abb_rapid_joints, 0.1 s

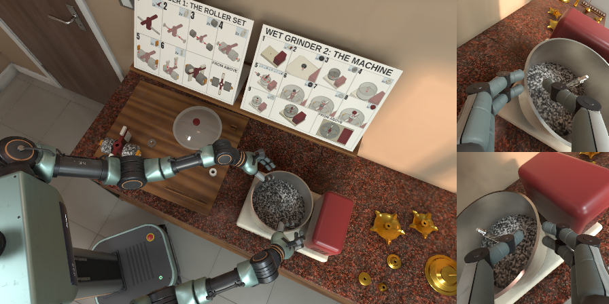R joints 41 1 60 25 -53 76, 789 -172 225, 72 32 -61, 23 -95 -23, 26, tips 0 -22 145, 12 21 146, -12 21 146. L joints 44 -10 52 14 -49 78, 795 58 227, 70 -36 -62, -29 -93 21, 25, tips 0 22 145, 12 -20 146, -12 -21 146. Torso joints 780. Base. Camera 514 -223 1300, 13 36 -92, 94 -35 0
T_ROB_R: MoveAbsJ [40.6,1.1,59.6,25.0,-53.2,76.2], vmax, fine, tool0;
T_ROB_R: g_MoveTo 25.6;
T_ROB_R: Set_thumb [0.0,-22.0,145.1];
T_ROB_R: Set_index [11.5,20.7,146.3];
T_ROB_R: Set_middle [-11.5,20.8,146.4];
T_ROB_L: MoveAbsJ [44.5,-10.2,52.1,14.2,-48.9,78.1], vmax, fine, tool0;
T_ROB_L: g_MoveTo 25.5;
T_ROB_L: Set_thumb [0.0,22.0,145.2];
T_ROB_L: Set_index [11.5,-20.3,146.4];
T_ROB_L: Set_middle [-11.5,-20.8,146.0];
Set_torso [779.6];
Set_base [0.0,0.0,0.0];

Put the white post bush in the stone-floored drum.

T_ROB_R: MoveAbsJ [40.9,1.1,60.5,24.8,-54.4,76.7], vmax, fine, tool0;
T_ROB_R: g_MoveTo 25.7;
T_ROB_R: Set_thumb [0.0,-21.4,145.0];
T_ROB_R: Set_index [11.5,20.8,146.2];
T_ROB_R: Set_middle [-11.5,20.9,146.3];
T_ROB_L: MoveAbsJ [44.7,-10.3,53.1,13.9,-50.0,78.5], vmax, fine, tool0;
T_ROB_L: Set_thumb [0.0,22.1,145.2];
T_ROB_L: Set_index [11.5,-20.6,146.5];
T_ROB_L: Set_middle [-11.5,-20.3,145.7];
Set_base [-0.1,0.1,0.0];
